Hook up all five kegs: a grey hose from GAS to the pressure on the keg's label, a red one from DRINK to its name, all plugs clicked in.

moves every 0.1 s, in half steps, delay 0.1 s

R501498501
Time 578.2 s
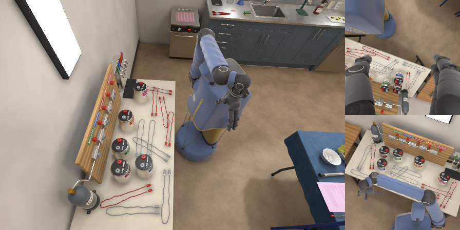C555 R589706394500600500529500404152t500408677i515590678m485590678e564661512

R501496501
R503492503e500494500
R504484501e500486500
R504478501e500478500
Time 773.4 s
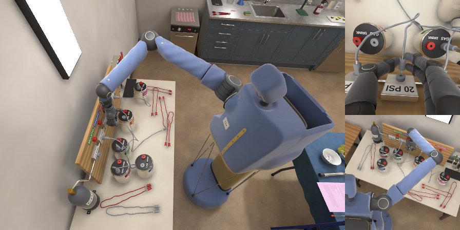C555 R407790431502600500500500400009t500483675i515512678m485517677e479663501

R490502498
R494502497
R496502499
R496502499
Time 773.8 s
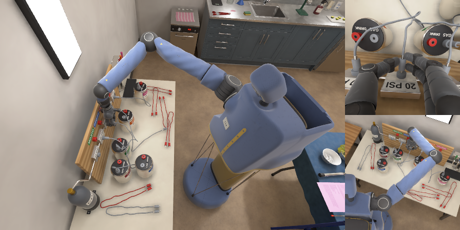C555 R404791431502600500500500400009t500483675i515512678m485517677e478664499

R496500499
R496498499
R493496498
R490496498
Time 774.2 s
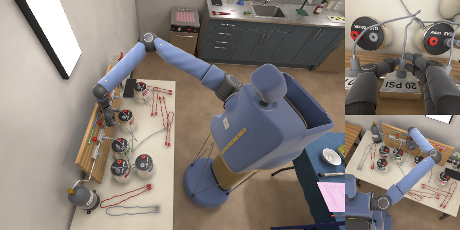C555 R403792431503600500500500400009t500483675i515512678m485517677e477664498

hold
hold
R494498500
R497500500
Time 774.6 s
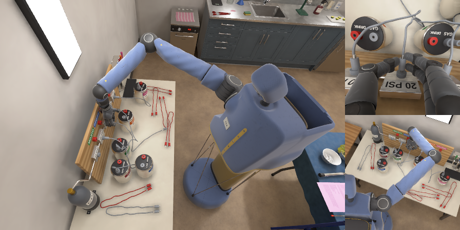C555 R403792431503600500500500400009t500483675i515512678m485517677e477664497

R497500500
R496500499
R494498500
R492496500
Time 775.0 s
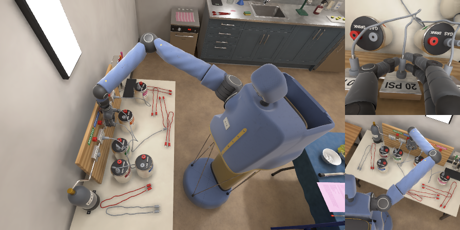C555 R403793431503600500500500400009t500483675i515512678m485517677e477665498

hold
R489496500
hold
hold
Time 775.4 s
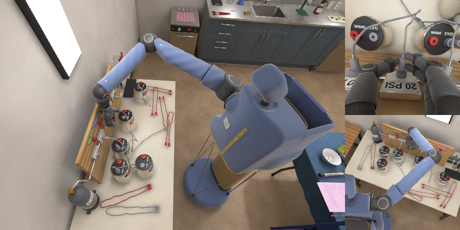C555 R403793431503600500500500400009t500483675i515512678m485517677e477665497

R497496500
R504496499
R510496499
R516496499
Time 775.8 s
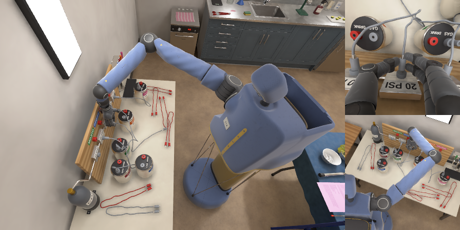C555 R403793431502600500500500400009t500483675i515512678m485517677e477665498

R513496499
R506496497
R500498497
R497500497
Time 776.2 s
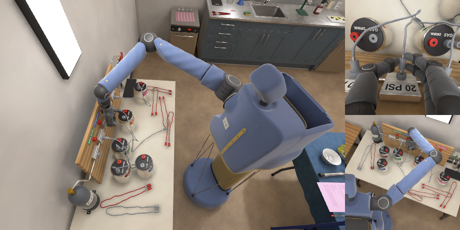C555 R404793431502600500500500400009t500483675i515512678m485517677e478665499

R496500499e493500487
R494498500
R496496501
R497496500
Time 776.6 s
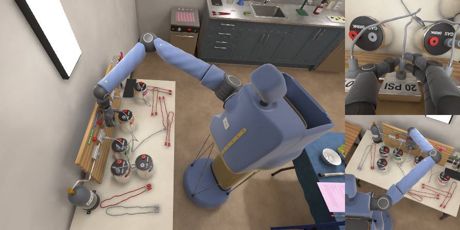C555 R403793431502600500500500400009t500483675i515512678m485517677e477664498

R494496500
R492496500
hold
hold
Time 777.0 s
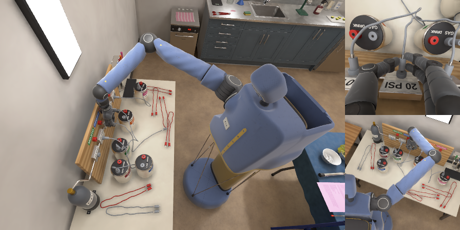C555 R402793431503600500500500400009t500483675i515512678m485517677e477664497

hold
hold
hold
R489496500
R483496500
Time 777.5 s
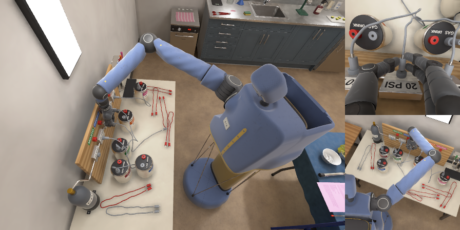C555 R402793431503600500500500400009t500483675i515512678m485517677e477665497

R480496500
R475496500
R475496500
hold
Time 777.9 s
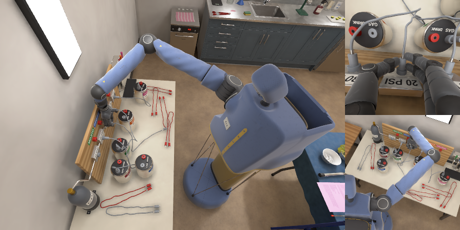C555 R400793431503600500500500400009t500483675i515513678m485517677e476665495

hold
R497498500
R508498500
R508498500
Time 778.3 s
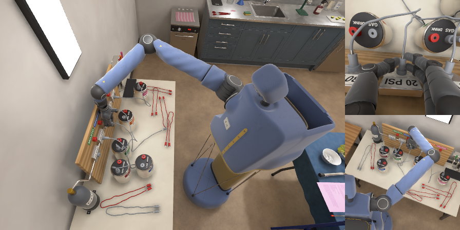C555 R400793431503600500500500400009t500483675i515512678m485517677e475665495

R508498500
R507496499
hold
hold
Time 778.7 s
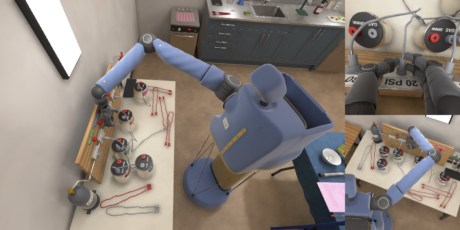C555 R400793431502600500500500400009t500483675i515512678m485517677e476665497

Rt500516493i500489494m500487495
Rt500502498i500502498m500498498
R506498500t500493501i500510500m500506500
Rt500491502i500511501m500507501
Rt500491502i500510502m500506501
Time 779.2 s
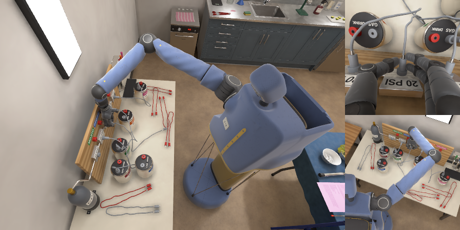C555 R400793431502600500500500400017t500480675i515518677m485520677e476665497

R503496497t500496501i500504501
Rm500501500
Rt500501500
R501496499m500499500
hold
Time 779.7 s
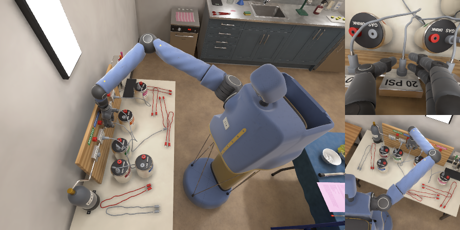C555 R401793431502600500500500400028t500474677i515524678m485525678e476665497

R504490499
R510480499
R513468499
R513460499e506482503
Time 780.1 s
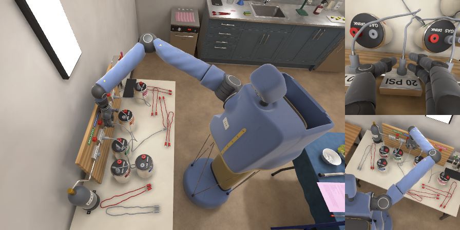C555 R401792431502600500500500400027t500475677i515524678m485524678e477664497

R509470497
hold
hold
hold
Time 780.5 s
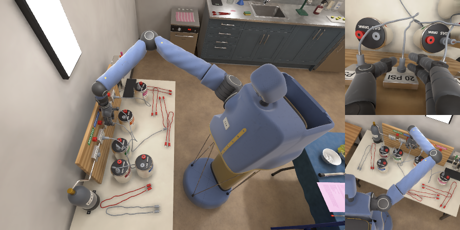C555 R403786431502600500500500400027t500475677i515524678m485524678e478661498

hold
hold
hold
R503494500
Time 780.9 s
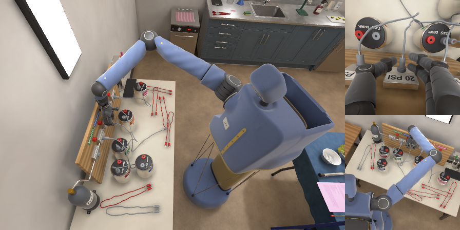C555 R402787431502600500500500400027t500475677i515524678m485524678e478661498

hold
hold
hold
R524490502499482501500
R548484504497460503500
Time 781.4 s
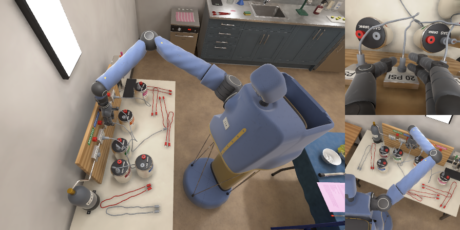C555 R402786431502600500500500400027t500475677i515524678m485524678e478661498

R568484510497440503500
R583492514497428503500e536512560
R589506520497420503500e540524567
R594520526497418500500e540520561
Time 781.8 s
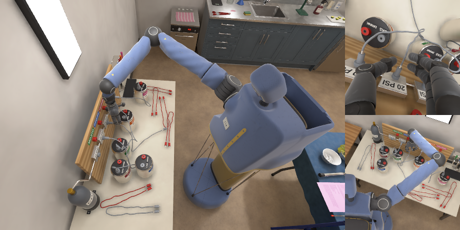C555 R415784433500600499540499408027t500475677i515524678m485524678e485660509

R594530526499416499500
R596538524497414500500e539542557
R594544526497416500500e541550560
R597548528497416500500
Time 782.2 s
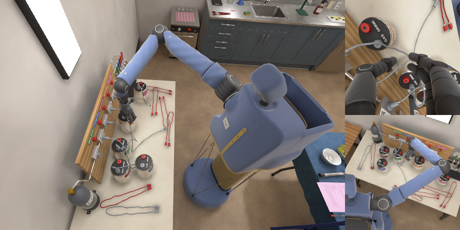C555 R434791439500600498586499448027t500475677i515524678m485524678e494665522

R597550528499416501500
R599554527499416501500
R596556527499416499500e536528540
R596558527499414499500e536528537
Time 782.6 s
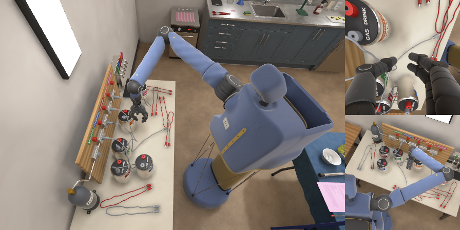C555 R452801445501600498600499500027t500475677i515524678m485524678e503673534

R594558526499414501500e536528535
R596560527499416501500
R594558526499416501500
R592560526499416501500
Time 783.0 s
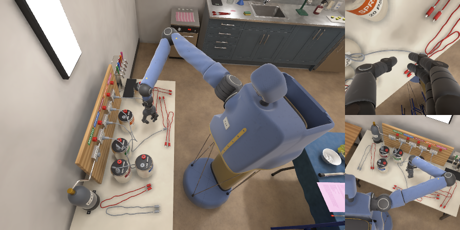C555 R474816452502600498576500565027t500475677i515524678m485524678e510679541

R587560524499414501500e536534529
R584562524499414501500e529528525
R575562520499416501500e524530519
R569560517500420503500e517524512
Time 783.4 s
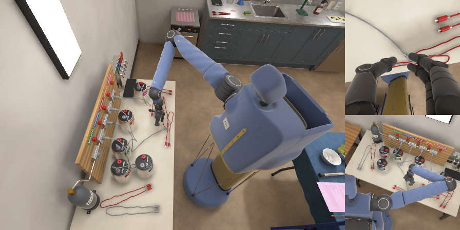C555 R493830457502600499522500597027t500475677i515524678m485524678e517686546

R555560514500424503500e511530509
R541552511497432503500
R525548506499442501500e511532509
R515538504499454501500e514532509
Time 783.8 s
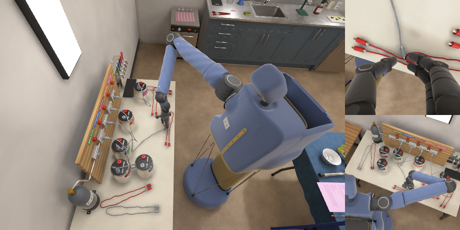C555 R504843461501600500467500594027t500475677i515524678m485524678e518691547

R510524502499470501500e514524506
Re515512510
hold
hold
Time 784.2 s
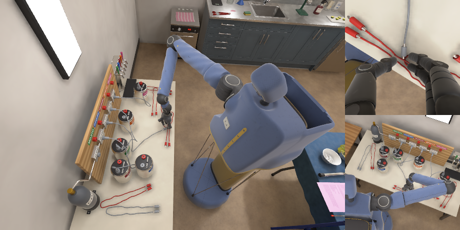C555 R506849462501600500447501585027t500475677i515524678m485524678e519696548

hold
hold
R499498499
hold
hold
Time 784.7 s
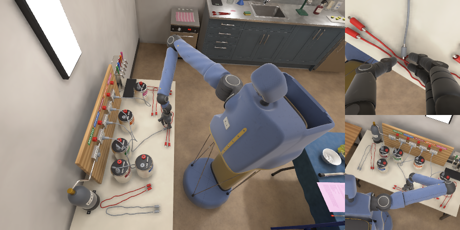C555 R506849461500600499447501585027t500475677i515524678m485524678e519696548

hold
R487510490e489510491
R473522484501498501500e478522483
R468528481e478530483
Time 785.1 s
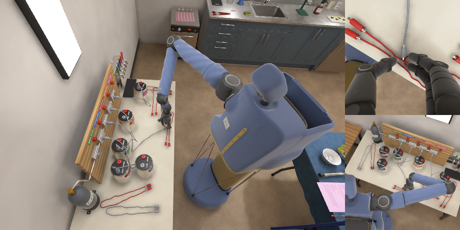C555 R505850461500600499447501585027t500475677i515524678m485524678e518696547

R471526484500498500500e486532486
R485526490e496530493
R496524496e500522497
R501520499e506518503
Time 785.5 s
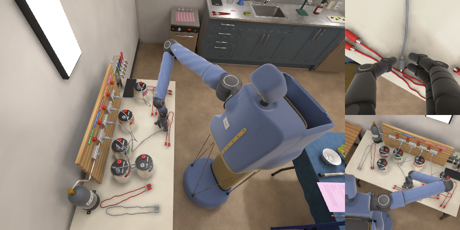C555 R499855458501600500446500584027t500475677i515524678m485524678e513703543

R503516500e510520504
R507508502e514514509
R513500504e521508516
R515496507e522506515
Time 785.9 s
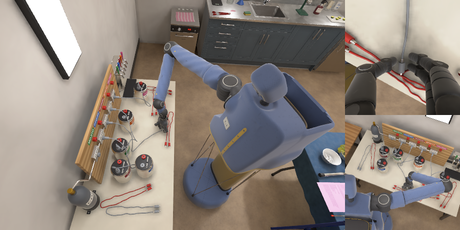C555 R499860458501600500446500584027t500475677i515524678m485524678e514706543

R515496507e522506515
R510498504e515504510
Re508502506
hold
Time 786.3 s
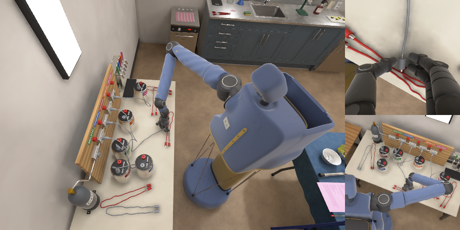C555 R501860459500600500446500584027t500475677i515524678m485524678e517707545

hold
R501498499
hold
R501500499
R501506499
R501510499
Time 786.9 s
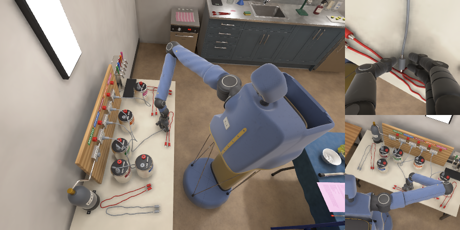C555 R501860459500600500446500584027t500475677i515524678m485524678e517708545

R504508499m500501500
R504508499
hold
Rm500501501
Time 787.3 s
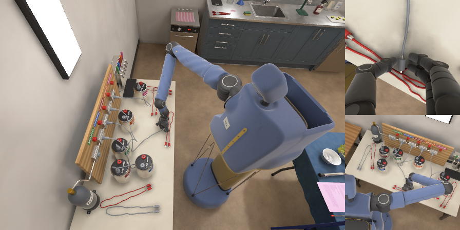C555 R501861459500600500446500584027t500475677i515524678m485523677e517708545

Rt500504500i500496500m500498501
R503504500t500505500i500495500m500497501
R503502500m500496501
Rt500505500i500495500m500495500
R504504499t500505500i500495500m500495500
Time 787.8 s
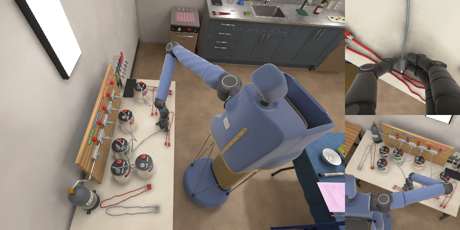C555 R501861460500600500446500584019t500479677i515520678m485522678e517708545

R506506497t500505500m500495500
Rt500505500i500495500m500495500
Rt500500499i500495500m500499500
Rt500505498i500497499m500496499
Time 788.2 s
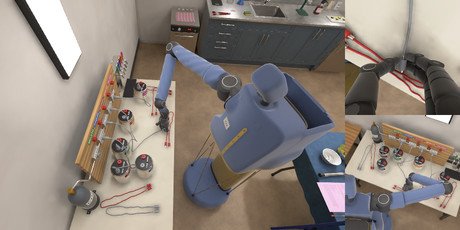C555 R501861459500600500446500584013t500482677i515516678m485520678e517708545

R503506500t500516494i500490496m500488496
Rt500525489i500483493m500482493
R504504499t500526487i500481491m500479492
R504502499
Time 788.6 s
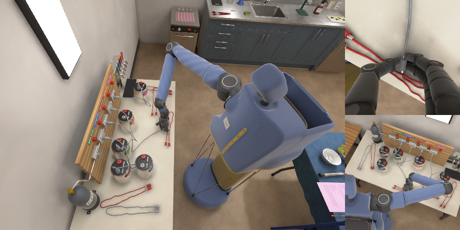C555 R501861459500600500446500584010t500485676i515514678m485519678e517708545

R504500499
R504496499i500481492
R504484499
R503470497
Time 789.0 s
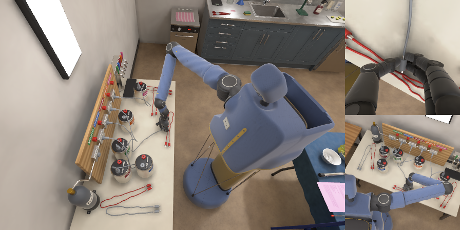C555 R501861459500600500446500584009t500485676i515514678m485519678e517708545

R501452499
R503444500
R501462499
hold
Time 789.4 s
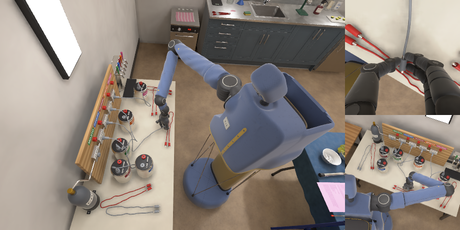C555 R501853460500600499446501584009t500485676i515514678m485519678e521705548

R501498499
hold
hold
hold
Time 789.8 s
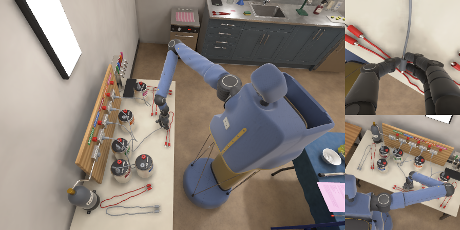C555 R501851459500600500446501584009t500485676i515514678m485519678e521704548

hold
R504498499
hold
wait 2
R499480499504530496500
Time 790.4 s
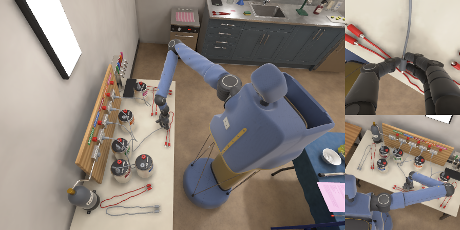C555 R502851459500600500446501584009t500485676i515514678m485519678e521704549

R494462497509562489500
R489450494512578486500
R485448493514582486500
R479442493514584486500
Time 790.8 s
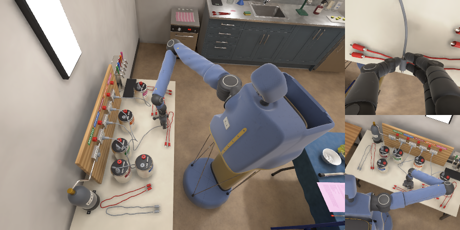C555 R500844459508600503486498599009t500485676i515514678m485519678e518703547

R476438493513584485500
R472434491514584483500e482478490
R469432491516584482500e480476488
R466430488514584480500
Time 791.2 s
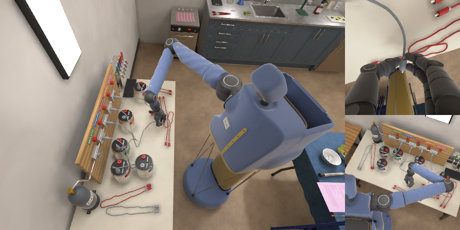C555 R495831458521598503545487588009t500485676i515514678m485519678e515700544

R465430490513584479500
R465430492512582478500
R463432494509580478500
R462434492506578475500e511488509
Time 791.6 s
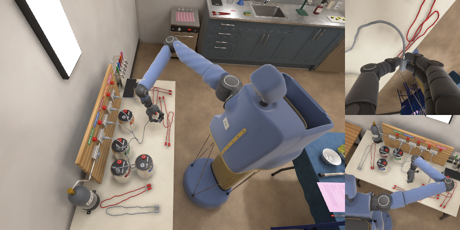C555 R487816456535593494584471545009t500485676i515514678m485519678e514696544

R462436492502576473500e515486513
R460440494498574472500
R462444498493570470500
R465452498491564470500
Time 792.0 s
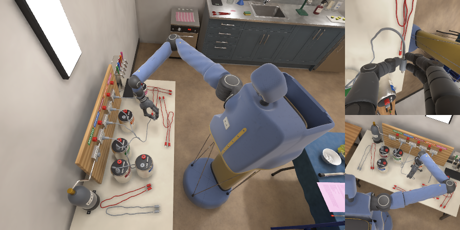C555 R479803454544585472588453495009t500485676i515514678m485519678e518694547

R467460498488560473500
R469468497486556471500
R466472499482558470500
R465476498479560467500
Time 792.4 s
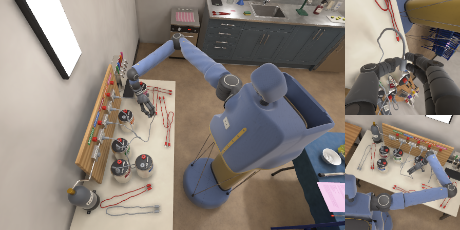C555 R472796453544574449570436468009t500485676i515514678m485519678e525695552

R465480501478560466500
R465484501475558466500
R465486501474554467500
R467490504475552468500
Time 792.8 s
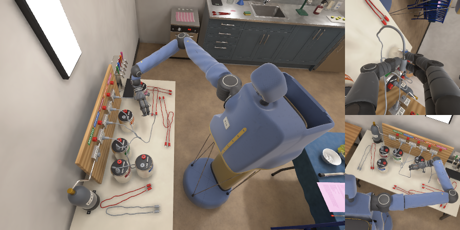C555 R462791453530551419529415457009t500485676i515514678m485519678e536697557

R469494502476550470500
R473494504478546471500
R473494504479544473500
R472496502478544471500
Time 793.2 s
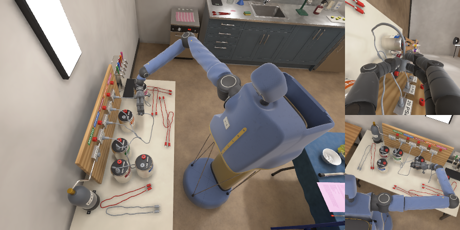C555 R455790453510533406495406467009t500485676i515514678m485519678e545697562

R472498502475544471500
R472498502474546470500
R469498502474548470500
R467500504469550468500
